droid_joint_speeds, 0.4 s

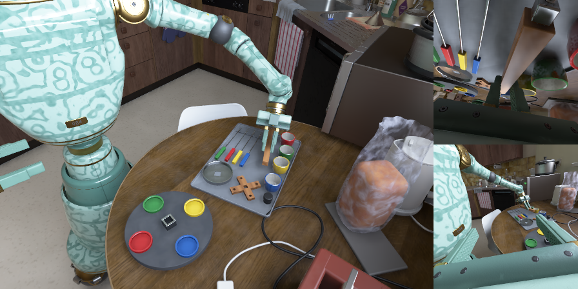R joints 30 48 -35 107 -68 79 -110, 375 -107 263, -22 97 -7, 97 22 11, 110. L joints 18 72 -35 66 145 -60 -70, 434 525 50, 43 -48 -77, 71 70 -4, 18. Torso joints 327. Base. Camera 938 8 648, -65 41 -64, 52 85 1

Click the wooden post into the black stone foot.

[0.00, 0.00, 0.00, 0.00, 0.00, 0.00, 0.00, 0.00, 0.19, 0.20, -0.22, 0.43, -0.24, 0.11, 1.11, 1.00, 0.000, 0.000, 0.000, 0.000]
